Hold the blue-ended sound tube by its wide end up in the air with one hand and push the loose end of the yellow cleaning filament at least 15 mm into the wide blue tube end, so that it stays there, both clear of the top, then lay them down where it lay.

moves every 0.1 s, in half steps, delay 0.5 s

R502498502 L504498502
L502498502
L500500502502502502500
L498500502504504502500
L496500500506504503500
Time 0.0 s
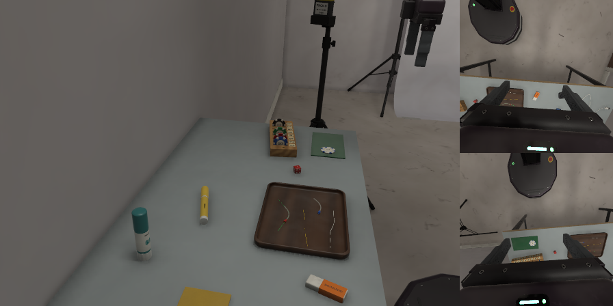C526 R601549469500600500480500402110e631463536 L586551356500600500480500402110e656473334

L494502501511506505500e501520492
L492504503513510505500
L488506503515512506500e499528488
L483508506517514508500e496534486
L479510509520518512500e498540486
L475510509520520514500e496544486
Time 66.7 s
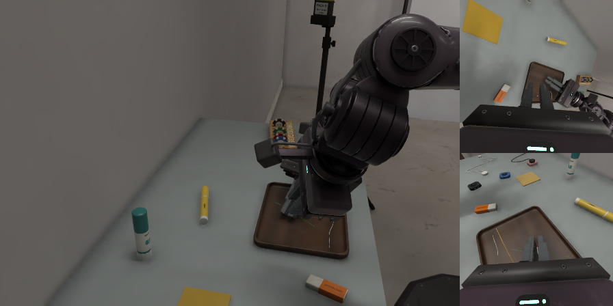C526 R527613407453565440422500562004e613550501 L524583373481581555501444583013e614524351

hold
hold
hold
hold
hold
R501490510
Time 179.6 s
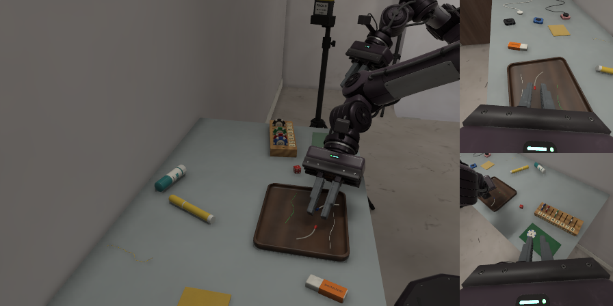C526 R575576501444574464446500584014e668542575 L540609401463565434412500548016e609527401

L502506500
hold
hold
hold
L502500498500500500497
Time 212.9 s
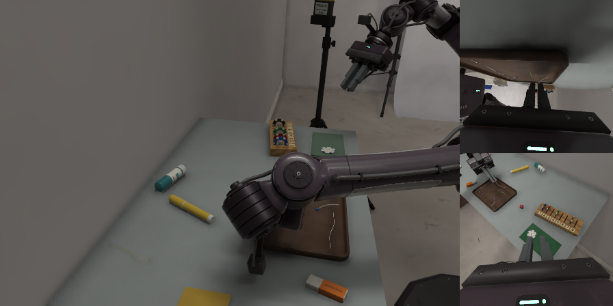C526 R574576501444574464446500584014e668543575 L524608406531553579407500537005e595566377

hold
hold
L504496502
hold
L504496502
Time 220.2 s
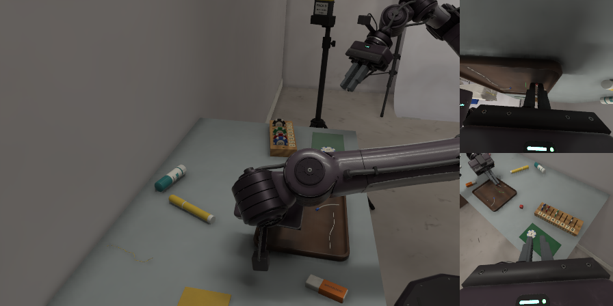C526 R574576501444574464446500584014e668543575 L522613405523567571405501530005e599559370

L504498502
L504498502500500500500
L504498502
hold
hold
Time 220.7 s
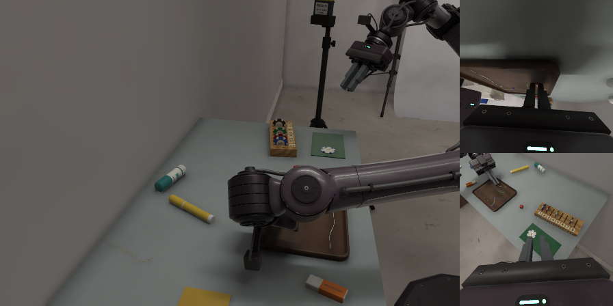C526 R574576501444574464446500584014e668542575 L522613405529566570407500538005e596565373

L504498502500500500510
hold
hold
hold
hold
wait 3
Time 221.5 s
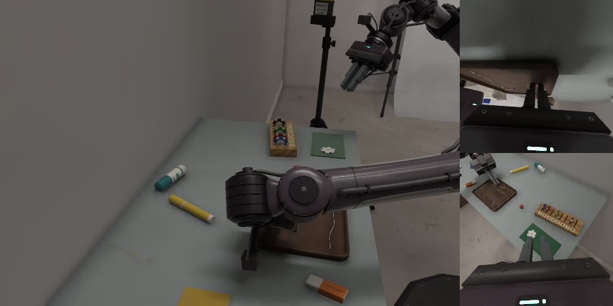C526 R574576501444574464446500584014e668542575 L522613406529565570408500539015e596565373

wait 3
L506496499
hold
L504498502
hold
hold
L504492502
L504486502
L504482502
L504480502
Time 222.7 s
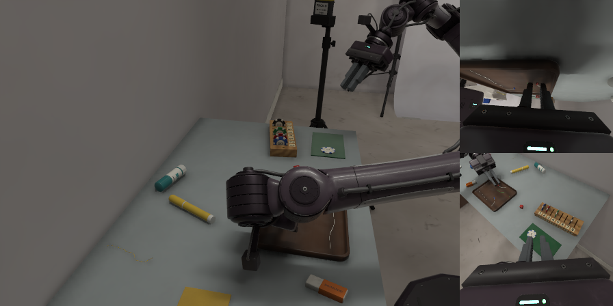C526 R574576501444574464446500584014e668542575 L522613405529565570408500538015e596565373

L504478502512502503500
L504476503529506507500
L502476502536508518500
L500474502536508532500
L502470502526508547500
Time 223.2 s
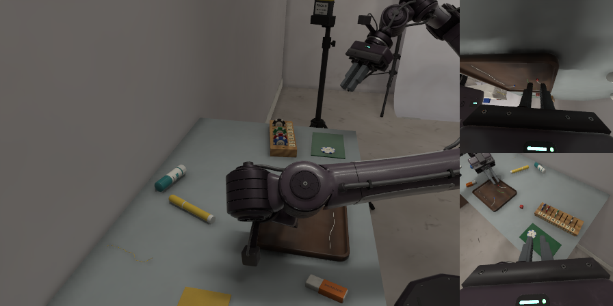C526 R574576501444574464446500584014e668542575 L522610406529565570408500538015e597563373

L500468502515506559500
L498466500508502564500
L496470498506502566500
L493474495505502562500
L489478491507502558500e533480472
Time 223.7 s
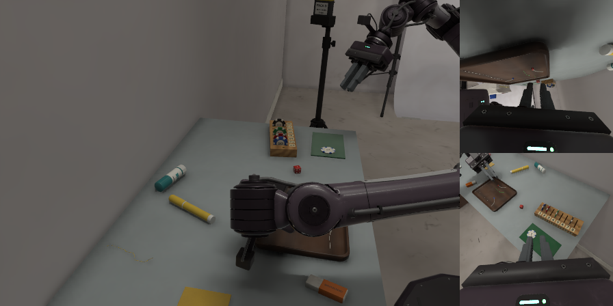C526 R574576501444574464446500584014e668542575 L522602406519550584417462541015e600566364

L487482490507502558500e534490468
L486488488505502562500e530502468
L484490486497502563500e527504473
L484494484481500561500e529494476
L484498486469496560500e532486478
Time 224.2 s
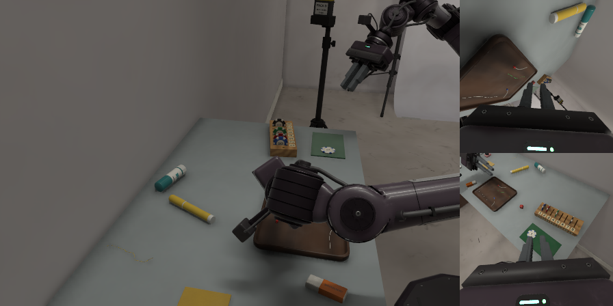C526 R574576501444574464446500584014e668543575 L519595405491547588455420539015e612556352

L486498486463494561500e532492478
L486500484461494561500e531504476
L486500486463494559500e529518474
L476502483464494549500e512522484
L456504473464492533500e489506505
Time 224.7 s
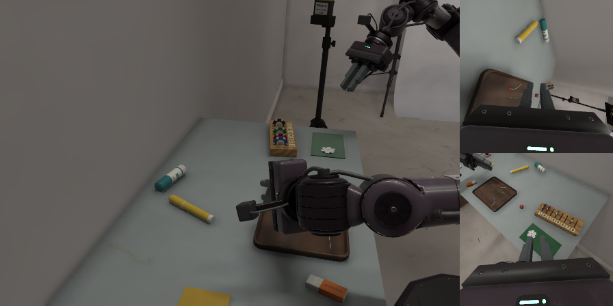C526 R574576501444574464446500584014e668542575 L514594401467546583501413548015e622554344

L437506463462488523500e467492524
L422506457458484523500e456492534
L416508454454482524500e450498538
L414508452453482526500e446506541
L412512454454484524500e441516547
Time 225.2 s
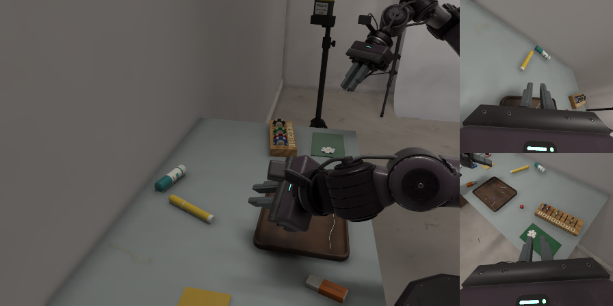C526 R575576501444574464446500584014e668543575 L507595395440549563533444576015e627557339

L410522458464486518500e434522558
L416532470475490513500
L429540480
L448538490
L468526498
